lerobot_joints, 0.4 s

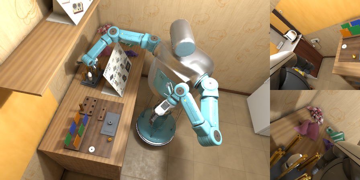R joints 93 64 -113 74 81 -101 156, 378 -563 157, -2 0 -100, -82 -57 1, 9, tips 14 31 124, 15 66 126, 6 45 63. L joints 83 44 -51 140 69 -115 80, 376 171 388, 0 0 -100, -100 0 0, 96, tips 15 12 123, 21 -106 124, 4 -106 125. Torso joints 378. Base. Camera 807 391 1271, -41 -41 -82, -77 63 7
{"right_j1.pos": 92.5, "right_j2.pos": 64.2, "right_j3.pos": -113.2, "right_j4.pos": 73.8, "right_j5.pos": 81.2, "right_j6.pos": -100.6, "right_j7.pos": 155.5, "right_grip.pos": 10, "right_thumb_x.pos": 14.4, "right_thumb_y.pos": 31.0, "right_thumb_z.pos": 124.1, "right_index_x.pos": 15.4, "right_index_y.pos": 65.7, "right_index_z.pos": 125.6, "right_middle_x.pos": 6.4, "right_middle_y.pos": 44.6, "right_middle_z.pos": 62.8, "left_j1.pos": 83.5, "left_j2.pos": 43.9, "left_j3.pos": -50.8, "left_j4.pos": 140.1, "left_j5.pos": 69.1, "left_j6.pos": -115.2, "left_j7.pos": 79.7, "left_grip.pos": 100, "left_thumb_x.pos": 15.2, "left_thumb_y.pos": 12.0, "left_thumb_z.pos": 123.1, "left_index_x.pos": 21.2, "left_index_y.pos": -105.7, "left_index_z.pos": 124.2, "left_middle_x.pos": 4.1, "left_middle_y.pos": -106.2, "left_middle_z.pos": 125.3, "t1.pos": 378.0, "forward.pos": 0.0, "left.pos": 0.0, "turn_left.pos": 0.0}

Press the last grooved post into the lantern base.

{"right_j1.pos": 99.8, "right_j2.pos": 64.2, "right_j3.pos": -114.1, "right_j4.pos": 82.9, "right_j5.pos": 75.2, "right_j6.pos": -103.5, "right_j7.pos": 147.3, "right_grip.pos": 19, "right_thumb_x.pos": 15.2, "right_thumb_y.pos": 23.6, "right_thumb_z.pos": 123.9, "right_index_x.pos": 15.4, "right_index_y.pos": 69.7, "right_index_z.pos": 125.6, "right_middle_x.pos": 6.4, "right_middle_y.pos": 43.9, "right_middle_z.pos": 73.9, "left_j1.pos": 83.7, "left_j2.pos": 43.9, "left_j3.pos": -50.6, "left_j4.pos": 140.0, "left_j5.pos": 69.3, "left_j6.pos": -115.3, "left_j7.pos": 79.7, "left_grip.pos": 100, "left_thumb_x.pos": 15.2, "left_thumb_y.pos": 12.0, "left_thumb_z.pos": 123.1, "left_index_x.pos": 21.2, "left_index_y.pos": -105.7, "left_index_z.pos": 124.2, "left_middle_x.pos": 4.1, "left_middle_y.pos": -106.2, "left_middle_z.pos": 125.3, "t1.pos": 376.7, "forward.pos": -0.1, "left.pos": -0.1, "turn_left.pos": 0.0}
